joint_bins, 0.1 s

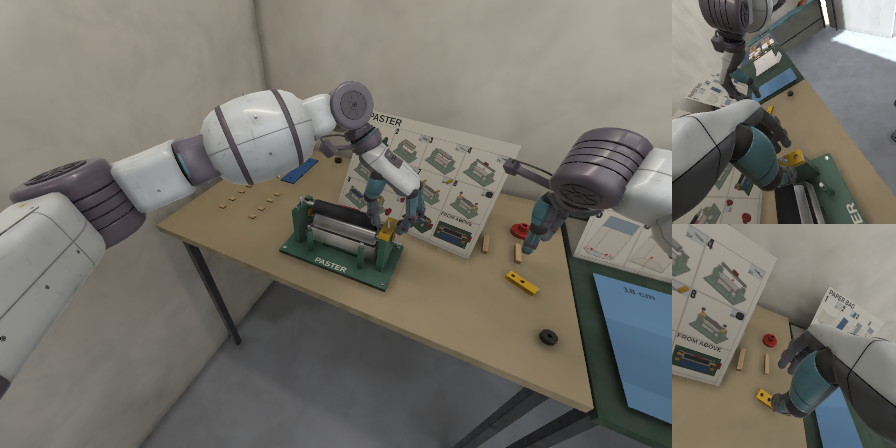R joints 107 64 -78 118 47 -94 91, 714 -348 944, 1 0 -100, 77 -64 1, 46, tips 21 25 153, 34 92 155, 9 91 155. L joints 107 30 -73 90 105 -74 -45, 714 -39 954, -2 1 -100, 21 98 0, 34, tips 22 -30 153, 33 -85 155, 9 -85 155. Torso joints 397. Base. Head 8 41. Camera 233 12 1356, 75 11 -66, 14 -99 0

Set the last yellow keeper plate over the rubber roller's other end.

124 129 126 127 124 129 134 91 128 130 128 128 126 128 128 128 128 131 130 130 130 129 126 133 72 128 128 128 128 128 128 128 128 128 128 128 128 128 128 128
